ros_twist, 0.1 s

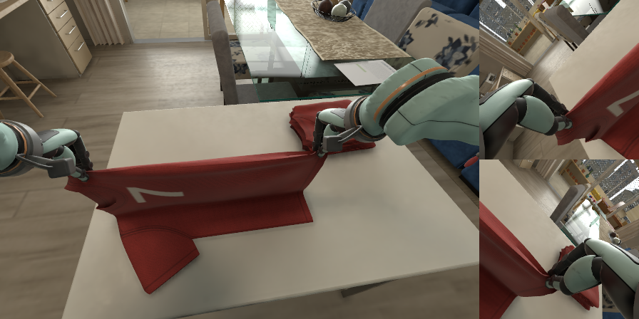R 455 -218 192, 1 -1 -100, 100 2 1, 0, tips 13 28 105, 18 41 105, 3 41 106. L 448 216 192, 0 0 -100, -100 -2 0, 0, tips 12 -29 105, 18 -41 105, 3 -42 106. Base. Head -8 38. Camera 189 -12 505, 63 -11 -77, -14 -99 3

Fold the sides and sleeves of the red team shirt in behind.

right_twist: {linear: {x: -0.022, y: 0.002, z: 0.020}, angular: {x: 0.00, y: 0.00, z: 0.00}}
right_gripper: {position: 0.000}
right_thumb: {thumb_x: 0.000, thumb_y: 0.000, thumb_z: 0.000}
right_index: {index_x: 0.000, index_y: 0.000, index_z: 0.000}
right_middle: {middle_x: 0.000, middle_y: 0.000, middle_z: 0.000}
left_twist: {linear: {x: -0.020, y: 0.005, z: 0.022}, angular: {x: 0.00, y: 0.00, z: 0.00}}
left_gripper: {position: 0.000}
left_thumb: {thumb_x: 0.000, thumb_y: 0.000, thumb_z: 0.000}
left_index: {index_x: 0.000, index_y: 0.000, index_z: 0.000}
left_middle: {middle_x: 0.000, middle_y: 0.000, middle_z: 0.000}
cmd_vel: {linear: {x: 0.000, y: 0.000}, angular: {z: 0.00}}
head: {pan: 0.00, tilt: 0.00}
